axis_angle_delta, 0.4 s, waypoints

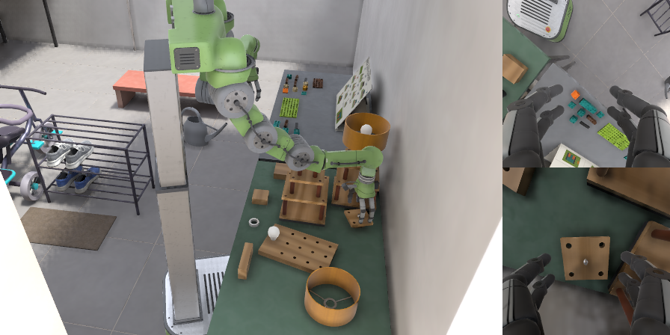R 595 -129 79, -1 0 -100, 1 100 0, 104, tips 18 -60 146, 18 60 147, -18 60 147, -18 -60 147. L 266 541 265, 0 0 -100, -37 93 0, 69, tips 18 43 147, 18 -43 147, -18 -43 146, -18 43 147. Base. Camera -65 -1324 1228, 15 79 -59, 98 -18 1

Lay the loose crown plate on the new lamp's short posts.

right position: 0.2 -0.1 -3.8; rotation: 0.25 -0.70 0.67 0.7; gripper: 10.4; thumb: 0.0 0.0 0.0; index: 0.0 0.0 0.0; middle: 0.0 0.0 0.0; ring: 0.0 0.0 0.0
left position: 0.0 0.0 0.0; rotation: 0.83 0.55 -0.06 0.1; gripper: 7.0; index: 0.0 0.0 -0.1; middle: 0.0 0.0 0.0; ring: 0.0 -0.1 -0.1
base: 0.0 0.0 0.0
